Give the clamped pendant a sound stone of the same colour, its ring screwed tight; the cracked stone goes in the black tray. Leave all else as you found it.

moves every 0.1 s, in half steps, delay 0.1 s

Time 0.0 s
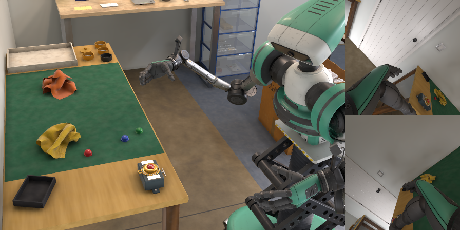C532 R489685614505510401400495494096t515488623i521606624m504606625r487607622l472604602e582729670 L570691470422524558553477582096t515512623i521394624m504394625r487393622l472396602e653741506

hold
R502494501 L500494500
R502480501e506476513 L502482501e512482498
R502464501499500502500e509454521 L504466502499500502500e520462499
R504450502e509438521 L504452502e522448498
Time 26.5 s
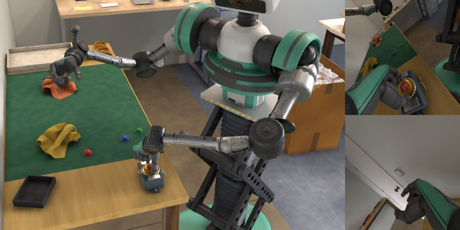C532 R422650541552510415415495447023t515520624i515574625m506544575r490540566l479539559e475684645 L485729534500600499543499410026t515481624i515424625m506456568r490460560l479460554e571668490

L502496501501404498500m500500497r500499498l500499498
L502496501500408500500
L503496503498408499500
L501496503498402499500m500499498r499499498l500499499
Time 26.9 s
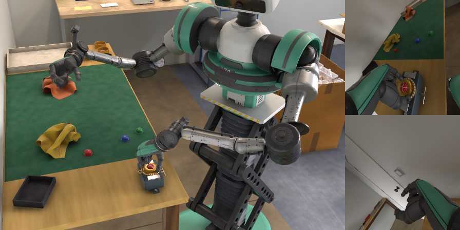C532 R422650541552510415415495447023t515520624i515574625m506544575r490540566l479539559e475684645 L485729534501600500590500457026t515481624i515424625m506456564r490459558l479459552e582669485

L501496503496394498500
L501496503496388498500
L498496504497386497500r500498499l500500499
L498496504497384497500
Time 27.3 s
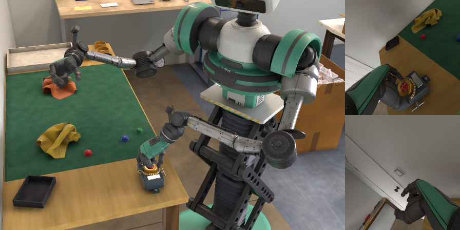C532 R422650541552510415415495447023t515520624i515574625m506544575r490540566l479539559e475684645 L485728534500600501595500530026t515481624i515424625m506455563r490458556l478458551e582679492

L498496504497386497500
L498496504496394498500
L498496504495410496500e440514575
L501494503497444497500
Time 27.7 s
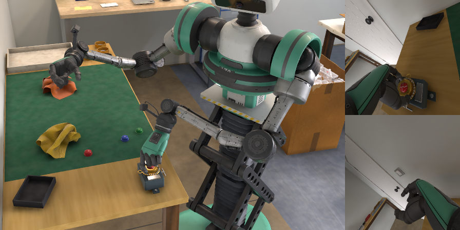C532 R422650541552510415415495447023t515520624i515574625m506544575r490540566l479539559e475684645 L484728535499600501547500588026t515481624i515424625m506455563r490457555l478458551e572688509

hold
L501496503
hold
Lt501490498i501512498
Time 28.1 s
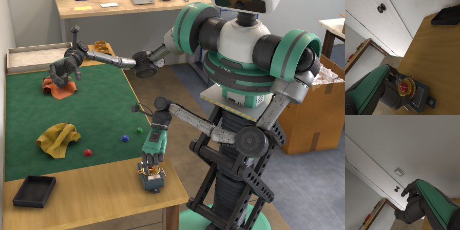C532 R422650541552510415415495447023t515520624i515574625m506544575r490540566l479539559e475684645 L484727534500600500532500595026t515481624i515424625m506455563r490457555l478458551e567689514

L498492504500502500500t500497500i500504500
L499488502500510500500t500501500i500499500
L501488503500538500500t500501500i500499500
L502492501502568501500t500502500i500499500
L503496499502590501500t500503500i500498500e552478424
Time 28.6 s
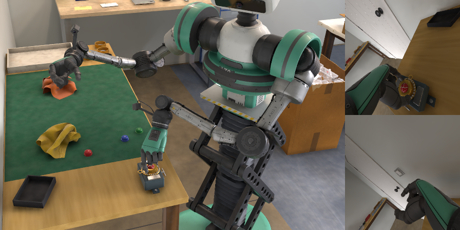C532 R422650541552510415415495447023t515520624i515574625m506544575r490540566l479539559e475684645 L484726535500600500542500591028t515482624i515422625m506455563r490457555l478458551e568688512

L503496497501602503500t500507500i500495500m500500502r500501501l500501501
L503496499501606503500i500496500m500501506r500501502
L501494498504606502500m500502507r500502506l500501504e549452431
L501496498504606502500m500501507r500501504l501501503
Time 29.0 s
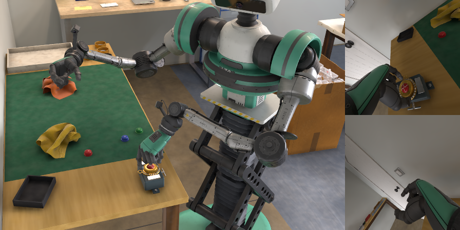C532 R422650541552510415415495447023t515520624i515574625m506544575r490540566l479539559e475684645 L485725535500600499590500543036t515488624i514418625m506456565r490458557l478459551e579683497

L499496497503606503500m500500505r500501507l501501506
L499498497503602503500m500499504r500501505
L498498495503598503500r500501503l501500504
L498498495503594503500r500500502
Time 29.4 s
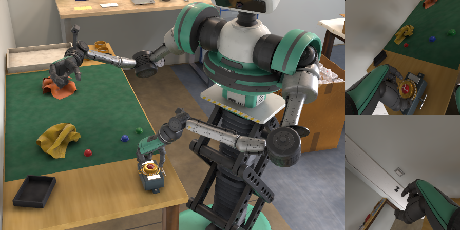C532 R422650541552510415415495447023t515520624i515574625m506544575r490540566l479539559e475684645 L485726535501600499595499470037t515489624i515417625m506457573r490460564l478461558e583672487

L499498497504594502500l500500501
L498500499504596502500
L498502499501602503500
L500502500501606503500
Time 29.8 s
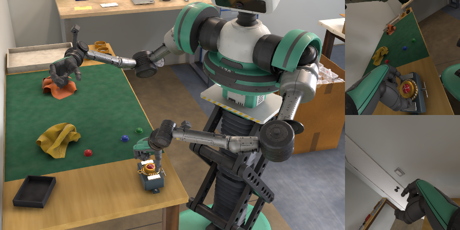C532 R422650541552510415415495447023t515520624i515574625m506544575r490540566l479539559e475684645 L485726535501600500555499417038t515489624i515417625m506456574r490460566l478461559e575667487

L499502502501606503500e410482552
L501504503501604503500
L502504501499602502500
L503508499500588500500
